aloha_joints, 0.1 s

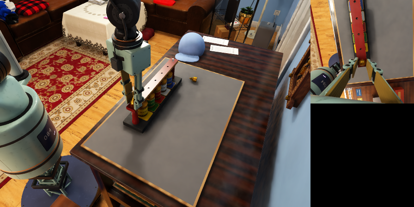R joints 0 19 133 0 28 134, 542 -5 164, 0 0 -100, 72 -69 0, 36. Torso joints 186. Camera 622 -562 707, 0 70 -71, 100 0 0
[0.008, 0.324, 2.324, -0.007, 0.494, 2.336, 0.20, 0.186]

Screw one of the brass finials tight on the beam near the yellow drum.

[0.008, 0.324, 2.324, -0.007, 0.494, 2.342, 0.24, 0.186]
